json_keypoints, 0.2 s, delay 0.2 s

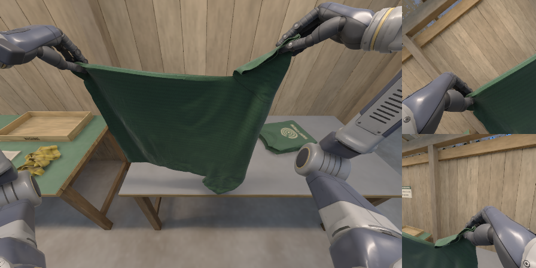R 514 -191 731, 37 70 -61, 86 -1 51, 0, tips 15 42 125, 21 52 126, 3 50 127, -12 47 122, -28 49 109. L 516 304 683, 61 -11 -79, -77 15 -62, 0, tips 16 -43 124, 22 -53 126, 6 -49 127, -12 -47 122, -28 -48 109. Base. Head 0 42. Camera 120 1 814, 74 0 -67, 0 -100 0
{"right": {"points": [470.3, -274.8, 803.8, 505.7, -190.5, 725.4, 522.9, -190.7, 735.6], "thumb": [15.4, 42.3, 124.8], "index": [21.5, 51.9, 125.7], "middle": [2.9, 49.6, 127.0], "ring": [-12.2, 47.2, 121.8], "little": [-27.9, 49.1, 109.3]}, "left": {"points": [443.5, 317.8, 777.1, 508.5, 305.5, 676.5, 524.0, 302.6, 688.8], "thumb": [15.6, -43.0, 124.3], "index": [21.9, -53.3, 126.4], "middle": [5.7, -49.2, 126.6], "ring": [-12.3, -47.0, 121.9], "little": [-28.0, -48.4, 109.4]}, "base": [0.0, 0.0, 0.000], "head": [0.002, 0.734]}

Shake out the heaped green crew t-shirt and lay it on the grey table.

{"right": {"points": [415.1, -286.8, 748.1, 450.0, -202.4, 669.6, 467.2, -202.5, 679.8], "thumb": [20.6, 81.0, 102.9], "index": [19.0, 30.6, 115.0], "middle": [5.4, 35.7, 119.0], "ring": [-12.2, 48.0, 121.8], "little": [-27.9, 49.8, 109.3]}, "left": {"points": [384.4, 306.5, 745.6, 449.0, 294.3, 644.7, 464.6, 291.3, 657.0], "thumb": [20.1, -80.0, 103.6], "index": [19.0, -29.9, 115.2], "middle": [4.9, -35.8, 119.5]}}
